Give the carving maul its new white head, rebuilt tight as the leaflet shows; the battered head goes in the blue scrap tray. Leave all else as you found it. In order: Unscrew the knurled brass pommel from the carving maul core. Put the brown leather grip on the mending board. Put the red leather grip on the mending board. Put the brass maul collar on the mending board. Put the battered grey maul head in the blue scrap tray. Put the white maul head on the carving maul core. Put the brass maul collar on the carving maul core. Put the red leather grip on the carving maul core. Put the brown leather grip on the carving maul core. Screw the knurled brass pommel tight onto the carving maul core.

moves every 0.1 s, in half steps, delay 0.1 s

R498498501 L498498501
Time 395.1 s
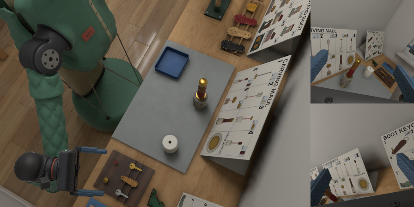C568 R444710284599507493491535407110e362828298 L524698444516515402405474481110e519767596

R498496501 L498496501
R498490501e501494502 L498490501e502496495
R496482502e501486502 L497482504e503488496
R497474504e501478502 L497474504e501480497
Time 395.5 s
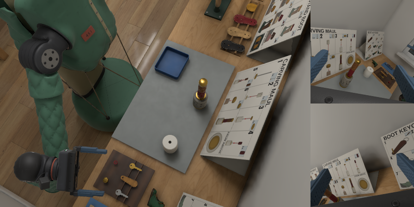C568 R444709284599507493491536407110e362827298 L524697444516515402405474481110e519767596

R497468504e501472502 L496468502e502474495
R498460501e503464501 L498460501e504466494
R498454501e502458499 L498454501e505464493
R498448501e502452495 L499448503e508460489
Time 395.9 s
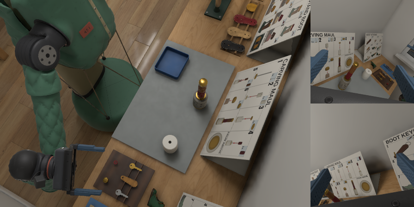C568 R444702284599507493491535407110e362821298 L524690444516515402405474481110e519760596

R498444501e502450495 L498446501e508460489
R498450501e502454499 L498450501e505460493
R496452502e503456501 L496452502e504460494
R496452502e503458501 L497452504e502460495
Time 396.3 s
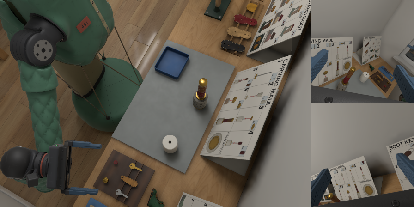C568 R444692284599507493491535407110e362811296 L524679444516515402405474481110e519751595

R496454502e501460502 L497454504e502462495
R499454503e501458502 L498454501e504460494
R499454503e503458501 L498454501e504462494
R498452501e502456499 L498452501e505460493
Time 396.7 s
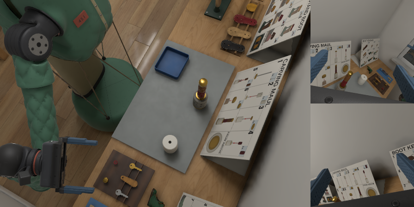C568 R444682284599507493491536407110e362801297 L524670444516515402405474481110e519742595

R498456501e503460501 L498456501e504462494
R496456502e501460502 L496456502e502464495
R496452502e503458501 L497452504e504462494
R496454502e503460501 L497454504e504462494
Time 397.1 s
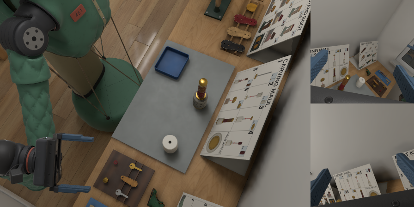C568 R444673284599507493491535407110e362792296 L524661444516515402405474481110e520732595

R498456501e501460502 L498458501e504464494
R498454501e501458502 L498454501e504462494
R498454501e502458504 L498454501e502460495
R497454504e504458503 L496452502e503458496
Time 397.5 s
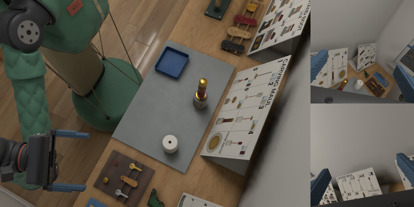C568 R444664284599507493491535407110e362783296 L524651444516515402405474481110e520723595

R497452504e502456499 L496452502e504460494
R496454502e502458499 L497454504e504464494
R498454501e502458499 L499454503e505464493
R498458501e503462501 L498458501e504466494
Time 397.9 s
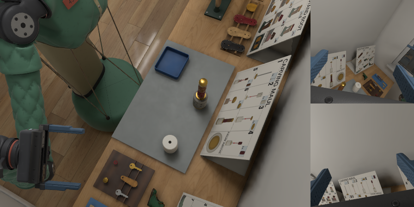C568 R444655284599507493491535407110e362773296 L524642444516515402405474481110e519714595

R498456501e503460501 L498456501e504464494
R496456502e503460501 L496456502e504464494
R496454502e503458501 L497456504e504464494
R496456502e501460502 L497456504e502464495
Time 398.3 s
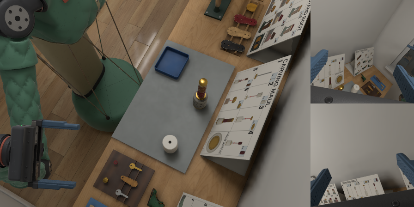C568 R444646284599507493491536407110e362765296 L524633444516515402405474481110e519705595

R497456504e501460502 L496456502e504464494
R499454503e503458501 L496454502e505462493
R498452501e503456501 L498454501e504462494
R496454502e504458503 L499456503e502462495
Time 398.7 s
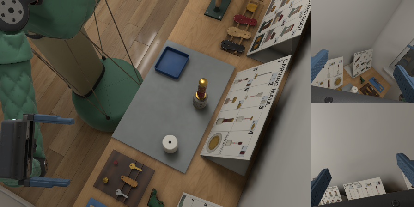C568 R444637284599507493491535407110e362756296 L524624444516515402405474481110e519696595

R496456502e502460504 L497456504e502462495
R496458502e503462505 L496458502e501462497
R498466501e503468510 L496466502e499466498
R499474503e502476508 L496474502e501476497
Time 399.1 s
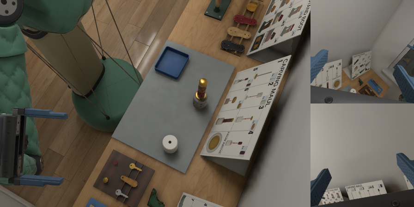C568 R444628284599507493491536407110e362747297 L524616444516515402405474481110e519687596

R497482504e501484502 L499482503e504488494
R496488502e504492498 L498488501e507498492
Re504496498
hold
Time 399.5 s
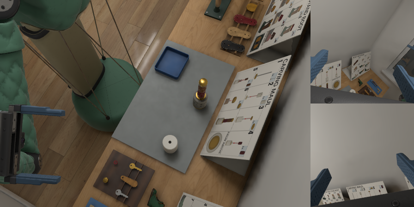C568 R444625284599507493491536407110e362743298 L524613444516515402405474481110e518682596

hold
hold
R505518515498498501500 L496520488509502487497
R516544528496494504500 L497546472521506470493
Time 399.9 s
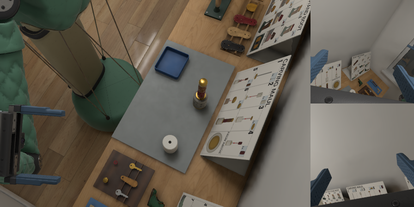C568 R444626284599507493491535407110e362743298 L524613444516515402405475481110e518682596

R528570539495492507500 L497572453533512455500
R536582547493490508496 L496586442541518442492
R538590550491488509500 L496592437543524438500
R537592553491488509495e493556562 L495594440543528438495
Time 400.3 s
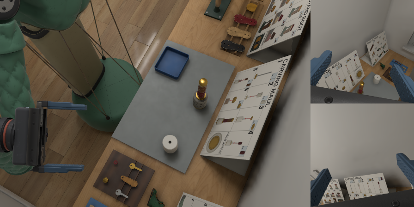C568 R451642293599512499495530405110e361752306 L524630433515534407402515490098e525684587

R534590555491488509500e491556563 L493592441544532440500
R535592557491488509500 L494594443544536440495
R534590555491488509500 L494592443544540445500
R536592554493488508500 L494592443543544447495
